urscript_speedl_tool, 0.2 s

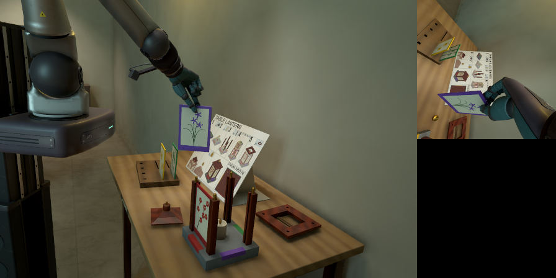R -35 133 869, 53 85 -1, 10 -5 99, 0, tips 16 41 125, 24 55 126, 6 55 125, -10 43 56, -22 42 51. Base. Camera 1294, 2 26 97, 100 -7 0

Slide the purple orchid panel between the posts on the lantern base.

speedl(in_tool([-0.025, -0.043, 0.005, -0.05, 0.02, -0.10]), a=5)
rq_move(254)
set_thumb([0.000, 0.000, 0.000])
set_index([0.000, 0.000, 0.000])
set_middle([0.000, 0.000, 0.000])
set_ring([0.000, 0.000, 0.000])
set_little([0.000, 0.000, 0.000])
set_base([0.000, 0.000, 0.00])
